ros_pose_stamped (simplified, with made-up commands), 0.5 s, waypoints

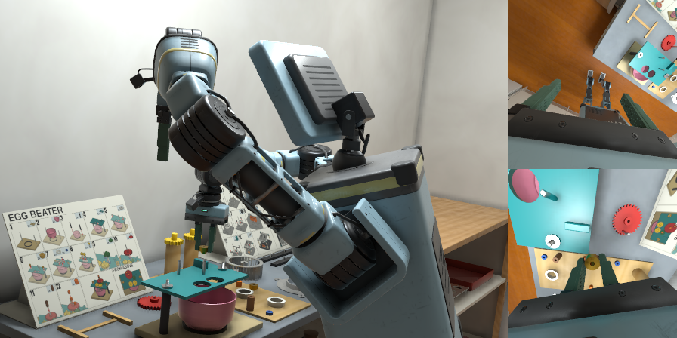R 489 -343 1000, 0 0 -100, 100 3 0, 26. L 406 161 1332, 0 0 -100, 0 -100 0, 110. Base. Camera -104 1510 1544, 24 -96 -16, -96 -26 9
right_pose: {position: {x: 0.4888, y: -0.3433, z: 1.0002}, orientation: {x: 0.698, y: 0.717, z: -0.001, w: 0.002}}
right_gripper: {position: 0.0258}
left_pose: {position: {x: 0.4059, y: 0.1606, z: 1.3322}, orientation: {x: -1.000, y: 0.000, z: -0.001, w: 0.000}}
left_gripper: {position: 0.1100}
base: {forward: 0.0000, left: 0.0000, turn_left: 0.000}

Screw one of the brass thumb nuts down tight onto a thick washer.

right_pose: {position: {x: 0.4899, y: -0.2602, z: 1.0224}, orientation: {x: 0.467, y: 0.884, z: 0.000, w: 0.002}}
right_gripper: {position: 0.0000}
left_pose: {position: {x: 0.4063, y: 0.1608, z: 1.3319}, orientation: {x: -1.000, y: 0.000, z: 0.000, w: 0.000}}
base: {forward: 0.0000, left: 0.0002, turn_left: 0.000}
